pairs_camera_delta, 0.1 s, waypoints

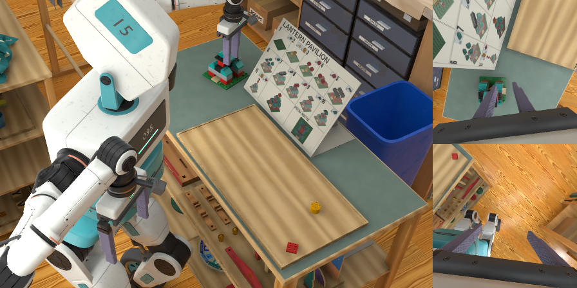R -201 206 1322, -3 71 70, -42 63 -65, 128. L 52 -309 2085, -3 70 71, -55 59 -60, 43. Base. Camera 2146, 3 -71 -70

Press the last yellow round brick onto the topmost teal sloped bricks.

R: position x=+0 y=+0 z=+1 | L: position x=+21 y=+37 z=-36 rotation rx=-0.6 ry=-3.5 rz=-3.7 grip=-1 | base forward=+0 left=+0 turn_left=+0.0
